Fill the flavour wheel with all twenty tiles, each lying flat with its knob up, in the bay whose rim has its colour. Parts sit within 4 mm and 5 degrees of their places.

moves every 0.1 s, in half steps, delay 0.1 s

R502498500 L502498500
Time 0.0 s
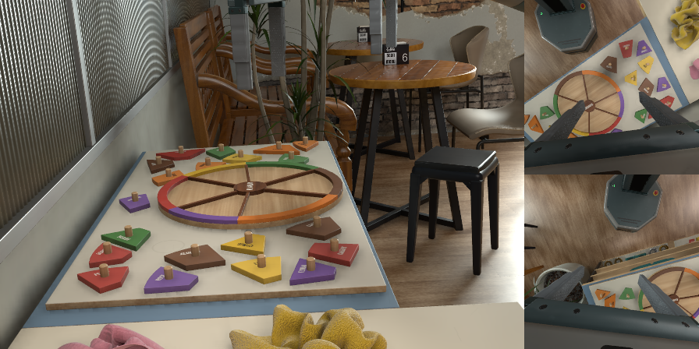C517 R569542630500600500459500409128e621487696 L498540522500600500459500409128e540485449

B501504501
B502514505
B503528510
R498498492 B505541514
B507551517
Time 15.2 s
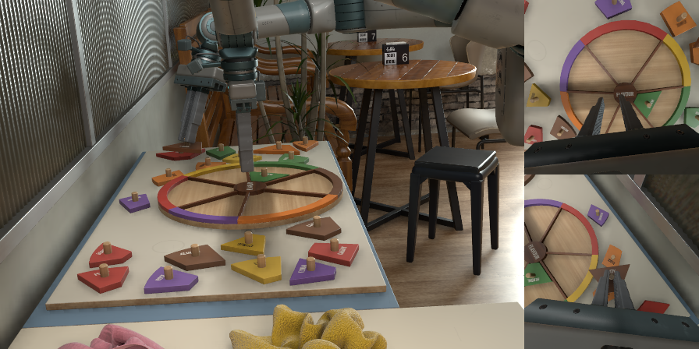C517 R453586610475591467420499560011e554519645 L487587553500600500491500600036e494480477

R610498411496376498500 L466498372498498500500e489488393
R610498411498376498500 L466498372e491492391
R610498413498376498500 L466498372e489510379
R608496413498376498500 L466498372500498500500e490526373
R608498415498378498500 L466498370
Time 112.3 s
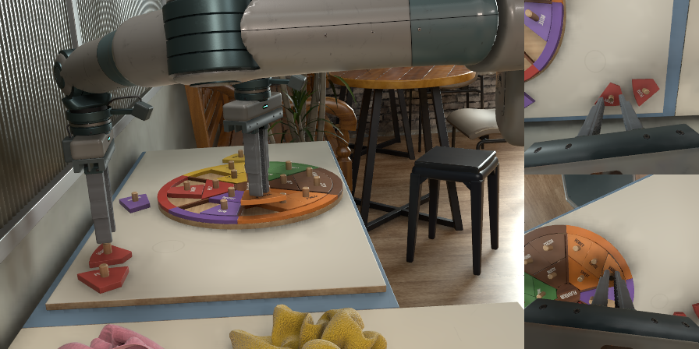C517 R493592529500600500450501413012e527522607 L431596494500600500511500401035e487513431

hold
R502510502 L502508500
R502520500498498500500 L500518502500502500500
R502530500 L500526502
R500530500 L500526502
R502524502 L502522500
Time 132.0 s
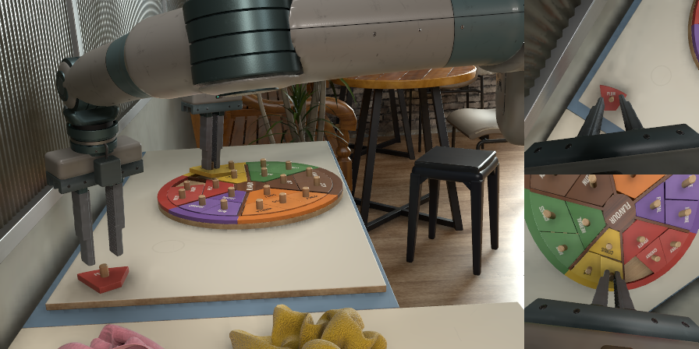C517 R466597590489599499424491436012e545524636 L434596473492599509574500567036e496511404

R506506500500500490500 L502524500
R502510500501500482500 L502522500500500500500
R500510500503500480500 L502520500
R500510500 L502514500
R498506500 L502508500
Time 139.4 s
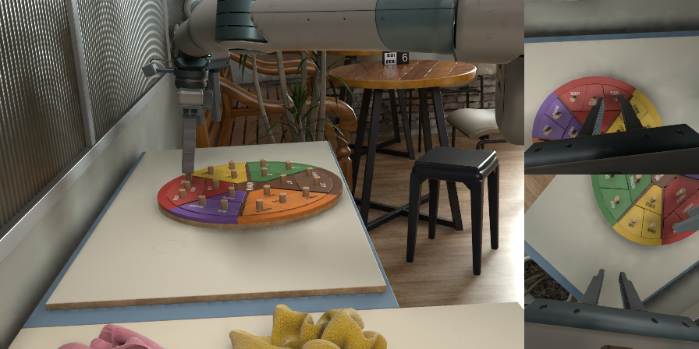C517 R462580633500600500424500436036e548513639 L455591575488599498488500599036e496512499

L516476355500500492500
L519490335500498490500
L520494329500498490500
L522494325500500490500
L522490325500500490500e489484331
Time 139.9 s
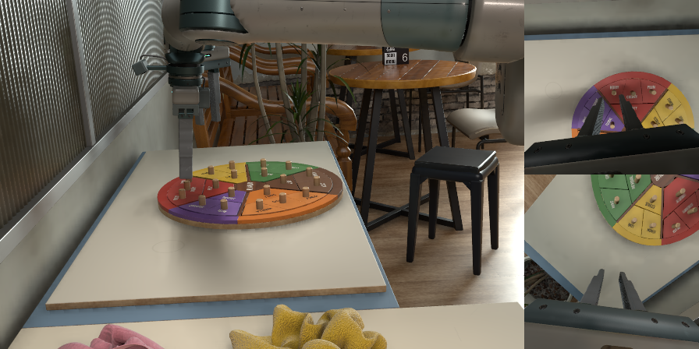C517 R462580632500600500424500436036e548513639 L458587546492600499488500599036e487505469

L522480325500500490500
L522470325
L521466331500500492500
L519464343500500492500
R502498498 L518470371498500492500
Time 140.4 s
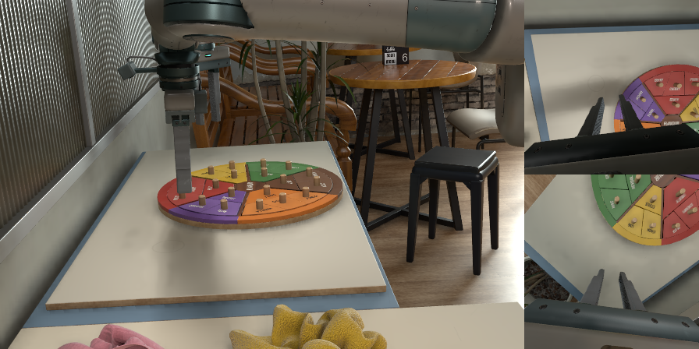C517 R462580632500600500424500436036e548513639 L462583513496600500488499599036e487501435

L512476400
L509486438
hold
hold
L502498496500498498500
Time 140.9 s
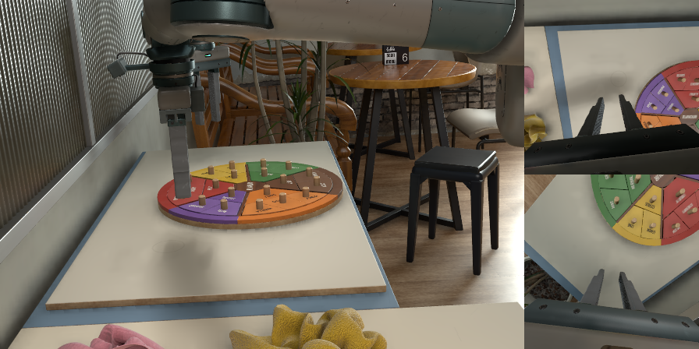C517 R462580632500600500424500436036e548513639 L463580497499600500488500599036e492499418

hold
L502498498
L502498498500500500500
hold
hold
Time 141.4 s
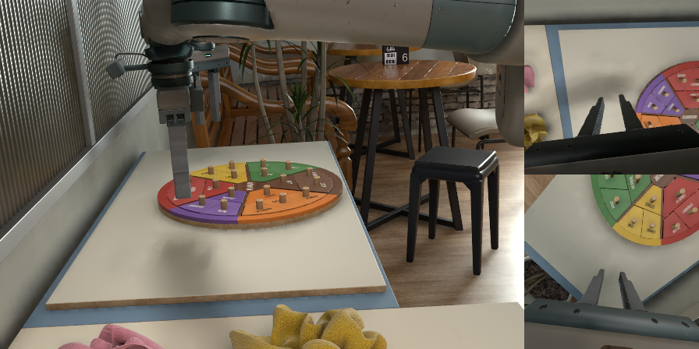C517 R462580632500600500424500436036e548513639 L463580497500600500487500599036e492500417

hold
hold
hold
hold
hold
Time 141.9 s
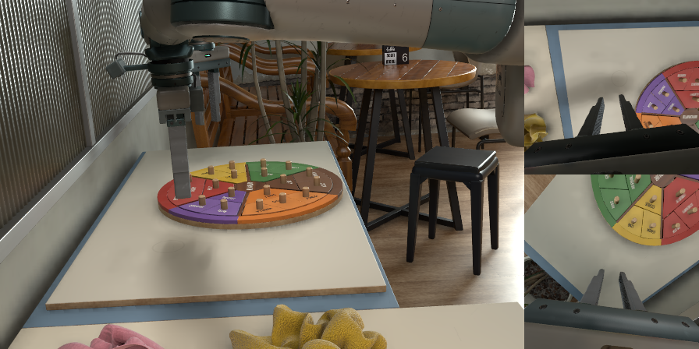C517 R462580632500600500424500436036e548513639 L463580497500600500487500599036e492500417

done
